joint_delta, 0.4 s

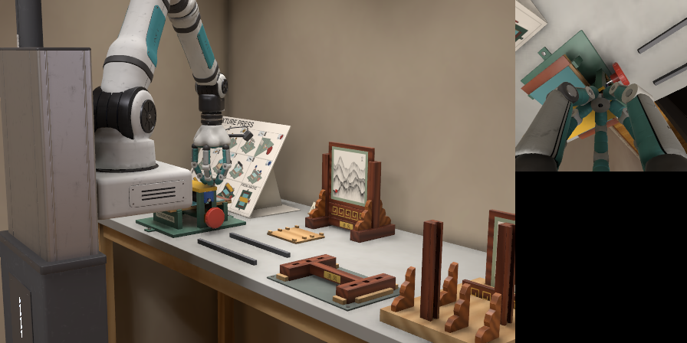R joints -38 27 109 0 44 -147, 454 316 143, 0 0 -100, -100 -9 0, 21, tips 0 -20 148, 18 -6 148, 11 15 148, -11 15 148, -20 -6 148. Torso joints 693. Base. Camera -514 -1349 494, 55 82 -17, 83 -56 0

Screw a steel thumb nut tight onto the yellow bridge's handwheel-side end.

R500500502500497981482t500518490i480507486m486482485r513481484l524507486
